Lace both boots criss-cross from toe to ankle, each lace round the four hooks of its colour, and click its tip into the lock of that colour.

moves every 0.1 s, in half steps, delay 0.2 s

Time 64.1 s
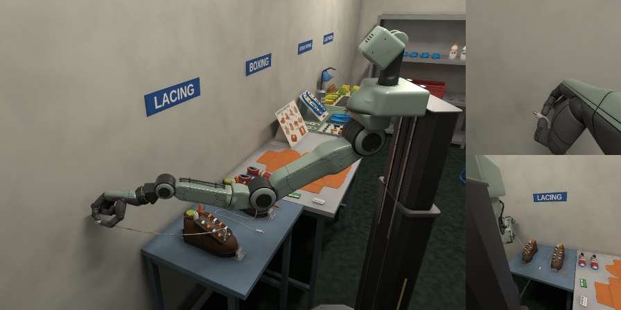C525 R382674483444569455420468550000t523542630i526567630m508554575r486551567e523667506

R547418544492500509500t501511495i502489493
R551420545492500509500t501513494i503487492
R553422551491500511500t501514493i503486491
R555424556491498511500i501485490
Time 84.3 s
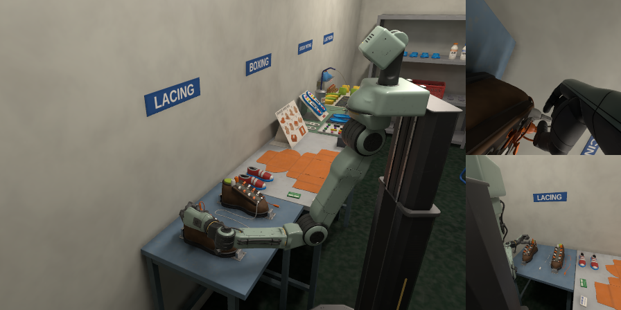C525 R455712547497515599402479500009t522536628i523577631m508553589r487548579e572709507

R502494501501500496500
R500488503500500490500
R499486504500500490500
R500486503500500490500
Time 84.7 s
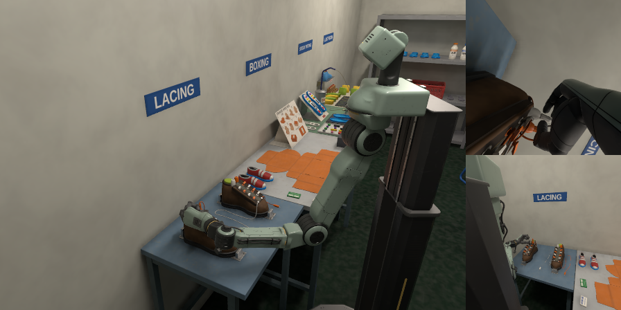C525 R455711547497515599401483500009t522536628i523576631m508553589r487548580e572709507

R500492503
hold
R500500500
Rt500501501i500498500
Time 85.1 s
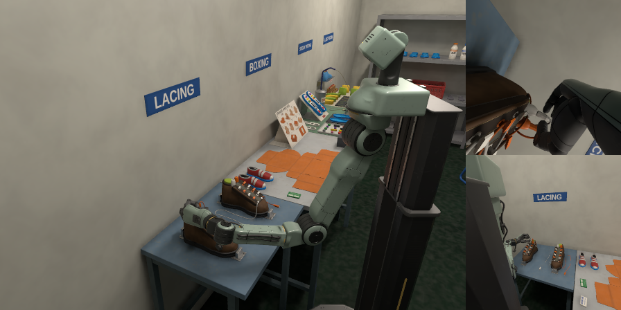C525 R455709548498515599401488500009t522536628i523576631m508553589r487548580e571709507

Rt501504500i501495500
Ri501495500
Rt500503500i501495500
Rt500502500i501495500
Ri500495500
Rt500503500i500500499
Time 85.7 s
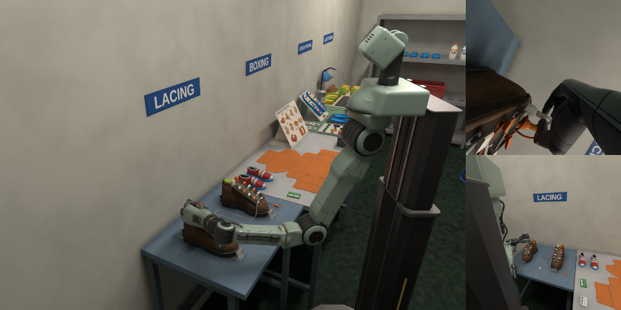C525 R455709548498515599401487500003t522540629i524571631m508553590r487548580e571709507

Rt499500500
Rt501510495i502489494m500500498r500500498
Rt503520488i504478487m500499496r500500496
Rt504527482i506472481
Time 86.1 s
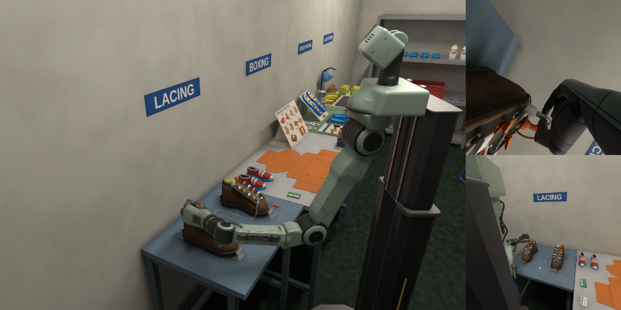C525 R455709548498515599401487500001t522541629i525570631m508553590r487548580e571709507

R500504500t504526483i506474482m500500496r500500496
R503508500t504526484m500500496r500500497
R503510500m500500496r500500497
R502514501500500500500m500500496r500500497
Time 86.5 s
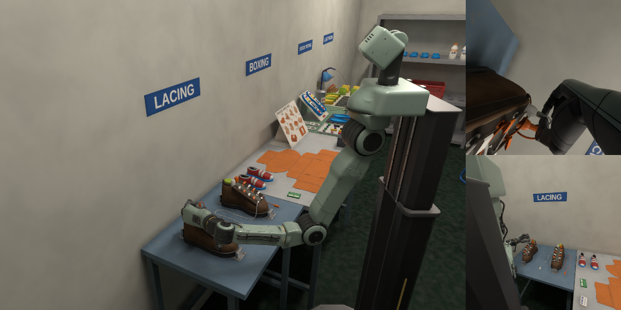C525 R455710548498515599401487500000t522544627i525567630m508552585r487548575e571708507

R502516501i506474482m500500496r500501497
R502518501499500502500
R502520501500500503500m500500497r500501497
R503522500502500501500
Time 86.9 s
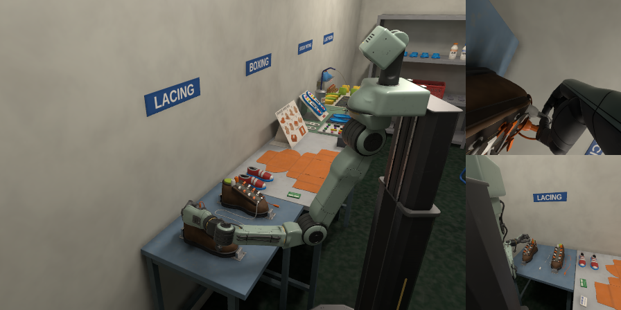C525 R455711548498515599401486500000t521545627i525567630m508552580r487549571e571708507

R504524501500500500500m500501498r499501498
R504524501500500500500
R504524501500500500500m500502498r500502499
hold
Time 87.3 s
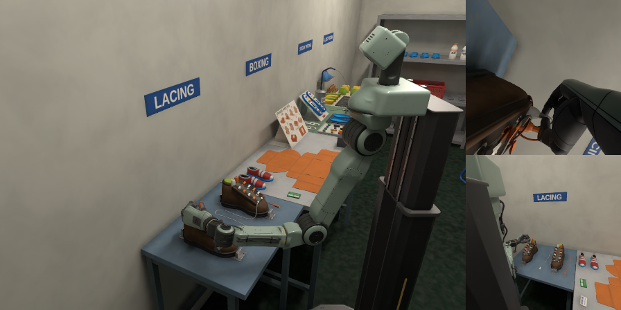C525 R455711548497515599402482500000t518545627i525567630m508553577r486550568e571708507

hold
hold
R502512501501500493500
R502504501502500488500t507519489i505479487
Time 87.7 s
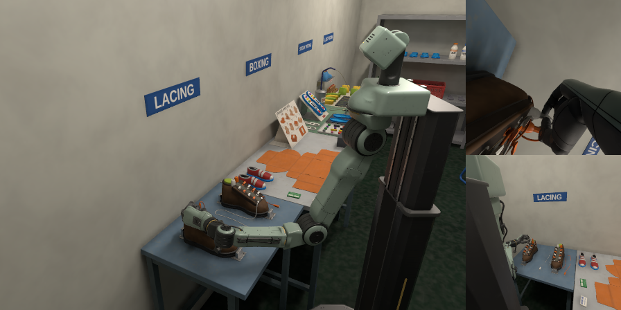C525 R455712548497515599402481500000t517546627i525567630m508555575r487552568e571709507

R502504501t502507497i501492497
Rt499500500i500499500
Rt499500500i500501500
Rt500500499
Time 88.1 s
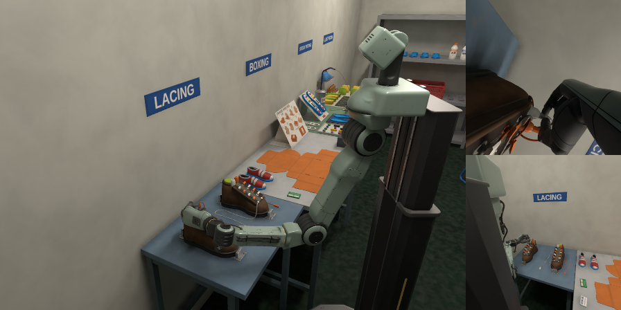C525 R455712547498515599401486500000t517544627i524568631m508555575r487552568e571709507

Rt500499499i500500499
Rt501497499i500501499
Rt502493501i499506499m500499504r500499503
Rt504492501i499508499m500499507r500497507
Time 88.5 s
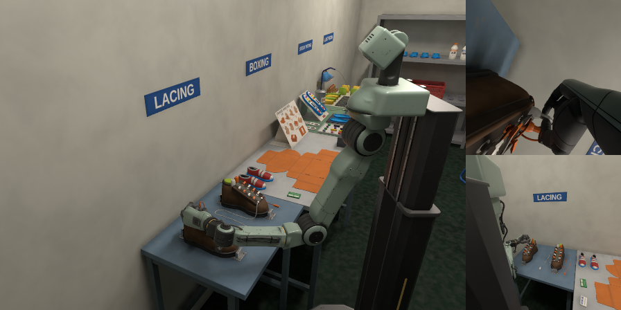C525 R455712548498515599401486500001t517542627i524570631m508555575r487552568e571709507

Rt504496502i499506500m500500508r500497508
Ri500502500m500500507r500498508
Ri500499501m500499506
Rt501500500m500499505r500500503
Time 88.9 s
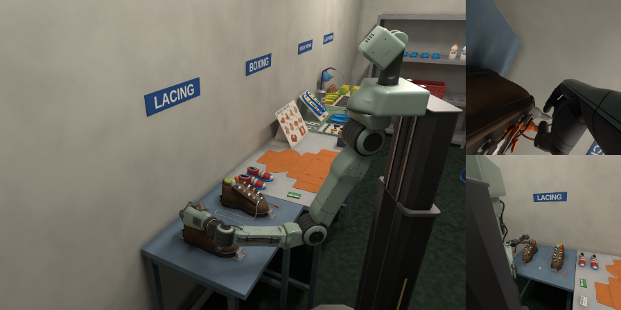C525 R455712548498515599401486500010t521536628i523578630m508554584r487548576e571709507

Rm500499504r500500502
hold
R500498497
R502496488
R502490478
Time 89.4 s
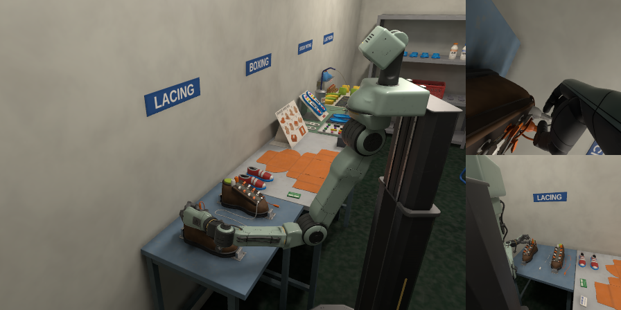C525 R455712548498515599401486500009t522536628i523577631m508552589r487548580e571709507

R504480467
R509470461497500500500
R529456480487502503500
R550444505476504504500
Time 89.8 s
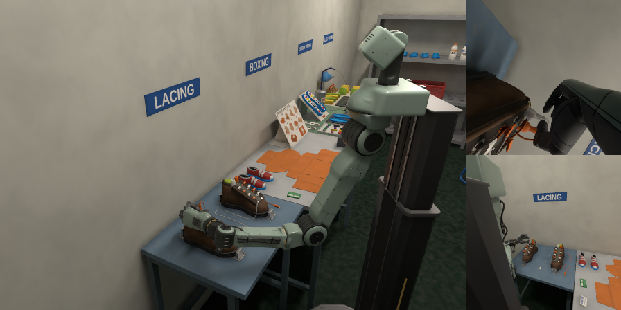C525 R455709542497515599401486500009t522536628i523577631m508552589r487548580e571708505

R562444532472506503500
R570452557472508500500
R573470572470508496500
R573492578469508490500
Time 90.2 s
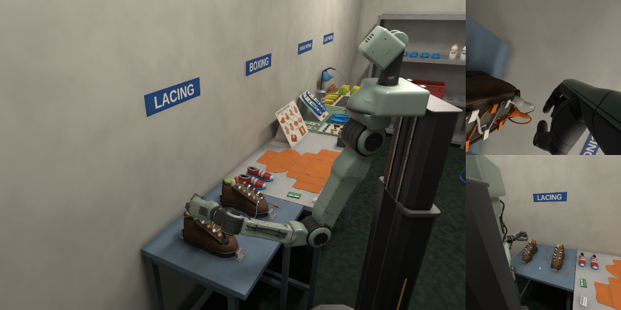C525 R467698544500532595401484505009t522536628i523576631m508552589r487548580e577711508

R572506579471504484500
R572514577471500482500
R574512574471496482500
R576506575474496481500
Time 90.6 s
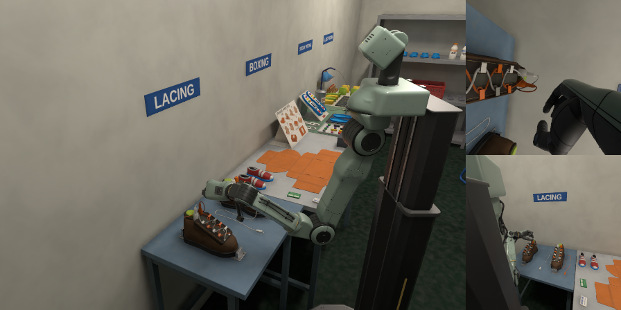C525 R483698561506553585401494510009t522536628i523576631m508552589r487548580e583713514

R579504575476496483500
R579502575479494485500
R580502573481494485500
R580504570483496486500
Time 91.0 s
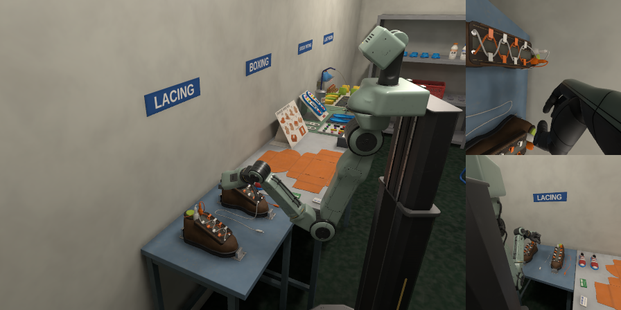C525 R501700576510568573401509505009t522536628i523576631m508552589r487548580e587713521

R579506567485494487500
R578510566486494486500
R576516565486492486500
R575522564486490489500
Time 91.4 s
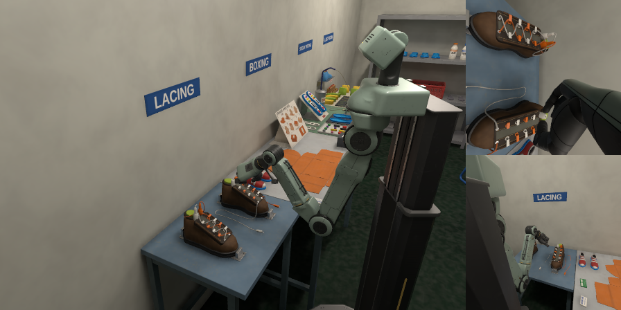C525 R519701591513576564402519497009t522536628i523576631m508552589r487548580e589713529

R576528562485490490500
R574534561482488490500
R570544560481486492500
R563560559480482496500
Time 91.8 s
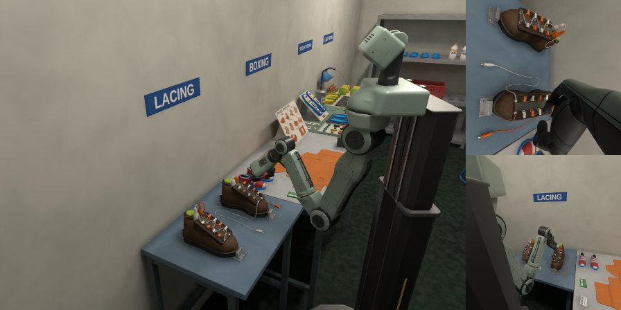C525 R536707605514582556404526486009t522536628i523576631m508552589r487548580e594713536

R554572554477478499500
R538580542475476503500
R526582529473476504500
R516582515474476507500
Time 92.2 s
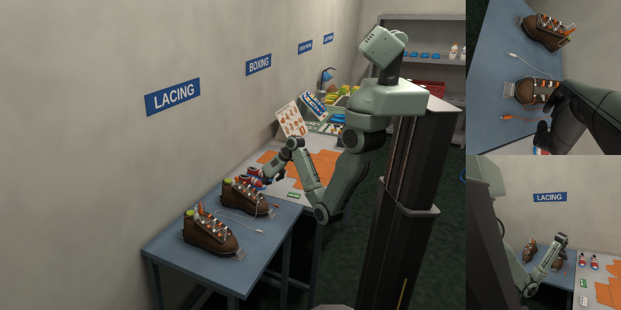C525 R550722616507590543408523467009t522536628i523576631m508552589r487548580e599712543

R509578508474478507500
R506568499475480508500
R505554494478482508500
R504534495486488504500
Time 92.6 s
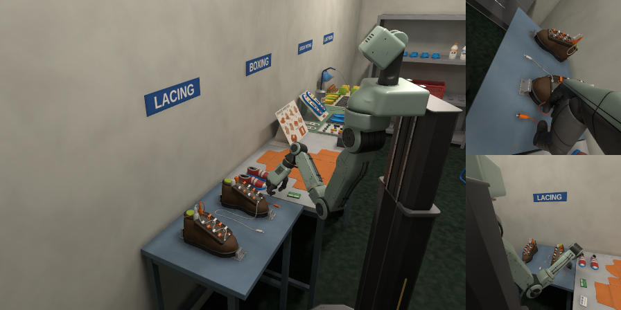C525 R552740619496597523415509448009t522536628i523576631m508552589r487548580e600710548

R500516497494494501500
hold
R501500498500500500500
hold
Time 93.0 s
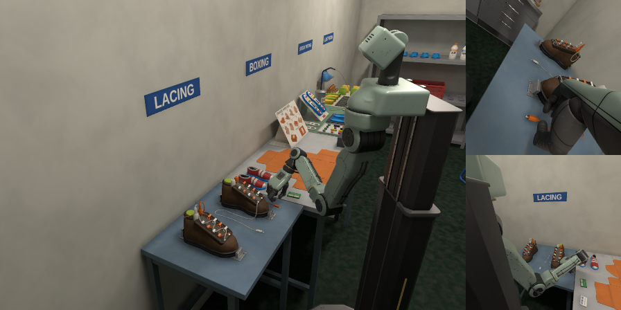C525 R552746617491599514420501441009t522536628i523576631m508552589r487548580e600709551

hold
hold
R498522499494502498500
R497542500491502495500
